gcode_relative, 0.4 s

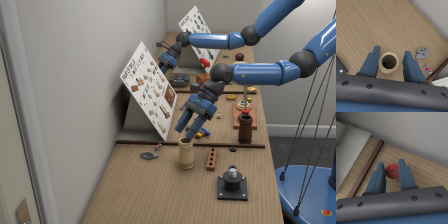R 771 -365 872, 69 15 -71, 22 -98 0, 28. L 835 339 954, 66 25 -71, 36 -93 0, 47. Base. Camera 1161 1468 1614, -21 -87 -45, -97 25 -4

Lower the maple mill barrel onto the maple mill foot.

T1 G91 G1 X-54.3 Y82.8 Z39.3 A0.0 B-0.4 C8.1 S18.6
T2 G91 G1 X0.0 Y0.0 Z0.0 A0.0 B0.0 C0.0 S70.4
